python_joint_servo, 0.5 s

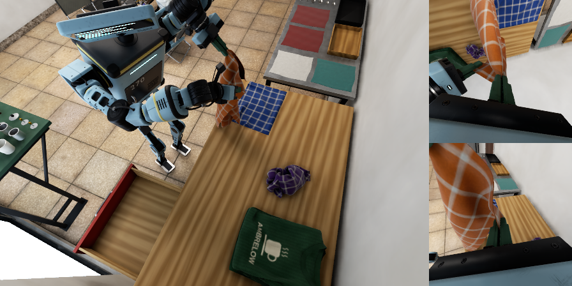R joints 122 8 -72 52 118 -62 -62, 642 83 1221, 15 84 -53, 94 5 34, 2. L joints 156 19 -94 83 87 -102 -132, 553 127 1328, 60 26 -75, 5 93 36, 2. Torso joints 436. Base. Camera 978 -432 1852, -35 37 -86, 78 62 -5
right.servo_j([2.121, 0.144, -1.252, 0.914, 2.063, -1.088, -1.078])
right.gripper.move(0.002)
left.servo_j([2.723, 0.335, -1.635, 1.446, 1.523, -1.777, -2.310])
left.gripper.move(0.002)
torso.move(0.436)
base.move(0.000, 0.000, 0.000)

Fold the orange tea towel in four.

right.servo_j([2.235, 0.161, -1.286, 0.912, 1.993, -1.169, -1.019])
right.gripper.move(0.000)
left.servo_j([2.707, 0.325, -1.625, 1.441, 1.509, -1.780, -2.041])
left.gripper.move(0.000)
